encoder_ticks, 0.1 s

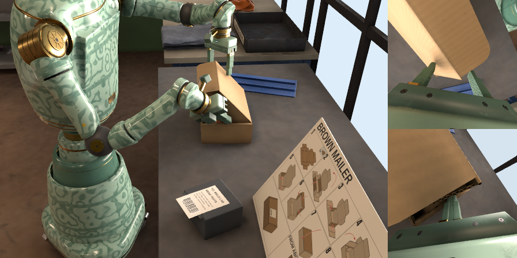R joints 36 10 -19 104 62 -92 -37, 590 -85 95, 55 51 -66, 81 -14 57, 0. L joints 80 29 -60 96 127 -137 -12, 524 136 167, 2 -7 -100, -84 54 -6, 78. Torso joints 280. Base. Camera 736 -1193 794, -19 81 -55, 97 23 0
2452,2165,1837,3232,2751,996,1633,0,2962,2375,1369,3135,3488,493,1914,78,280,0,0,2048

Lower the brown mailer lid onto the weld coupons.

2444,2214,1845,3319,2827,894,1710,0,2974,2376,1333,3144,3504,483,1941,78,280,0,0,2048
